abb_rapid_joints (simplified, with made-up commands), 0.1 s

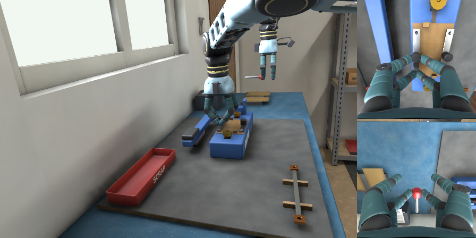R joints 123 36 -127 101 -66 70 128, 483 -162 165, 0 0 -100, -24 97 0, 57, tips 19 -37 131, 19 37 131, -19 16 131, -19 -16 131. L joints 106 41 -120 92 -77 68 -120, 520 202 92, 1 -4 -100, -97 -24 0, 11, tips 19 13 130, 19 -14 131, -19 -5 130, -19 5 130. Torso joints 683. Base. Camera 194 865 336, 56 -77 -30, -82 -56 -10
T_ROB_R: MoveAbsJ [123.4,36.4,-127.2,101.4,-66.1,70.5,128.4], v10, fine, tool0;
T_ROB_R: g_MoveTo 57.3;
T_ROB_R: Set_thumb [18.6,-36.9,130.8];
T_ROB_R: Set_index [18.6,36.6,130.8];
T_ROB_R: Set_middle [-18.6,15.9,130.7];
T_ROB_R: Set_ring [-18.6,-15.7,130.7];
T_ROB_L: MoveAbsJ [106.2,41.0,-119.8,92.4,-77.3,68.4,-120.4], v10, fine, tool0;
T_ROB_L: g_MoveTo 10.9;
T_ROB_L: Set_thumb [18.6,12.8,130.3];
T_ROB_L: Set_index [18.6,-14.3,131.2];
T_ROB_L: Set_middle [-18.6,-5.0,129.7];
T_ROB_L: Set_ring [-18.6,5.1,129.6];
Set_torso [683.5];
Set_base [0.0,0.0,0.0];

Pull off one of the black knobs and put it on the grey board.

T_ROB_R: MoveAbsJ [123.5,36.4,-127.1,101.5,-66.1,70.5,128.4], v10, fine, tool0;
T_ROB_R: g_MoveTo 57.7;
T_ROB_R: Set_thumb [18.6,-37.0,130.9];
T_ROB_R: Set_index [18.6,36.9,130.8];
T_ROB_R: Set_middle [-18.6,-1.0,124.1];
T_ROB_R: Set_ring [-18.6,1.3,123.5];
T_ROB_L: MoveAbsJ [110.0,37.8,-120.3,94.7,-76.3,72.2,-115.8], v200, fine, tool0;
T_ROB_L: g_MoveTo 0.0;
T_ROB_L: Set_thumb [18.6,1.3,125.8];
T_ROB_L: Set_index [18.6,7.2,120.7];
T_ROB_L: Set_middle [-18.6,11.5,120.7];
T_ROB_L: Set_ring [-18.6,-11.4,120.7];
